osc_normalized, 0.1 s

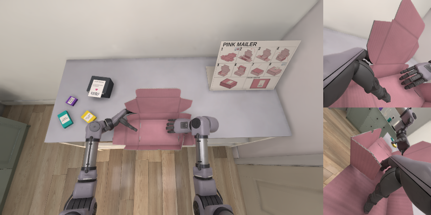R 390 -103 793, 18 6 -98, 1 100 6, 96, tips 15 -16 120, 26 102 125, 5 106 125, -16 106 122, -39 101 104. L 443 125 853, -16 -87 -47, -98 19 -3, 96, tips 15 12 123, 25 -101 125, 5 -106 125, -16 -107 122, -40 -102 103. Base. Camera 217 -2 1605, 36 -1 -93, -3 -100 0

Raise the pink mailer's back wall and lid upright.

[0.000, 0.000, 0.000, 0.000, 0.000, 0.000, -0.89, 0.000, 0.000, 0.000, 0.000, 0.000, 0.000, 0.000, 0.000, 0.000, 0.000, 0.000, 0.000, 0.000, 0.000, 0.000, -0.013, 0.005, -0.042, 0.041, -0.175, 0.039, -1.00, 0.000, 0.000, 0.000, -0.001, 0.009, 0.003, 0.000, 0.000, 0.000, 0.000, 0.000, 0.000, 0.000, 0.000, 0.000, 0.000, 0.000, 0.000]
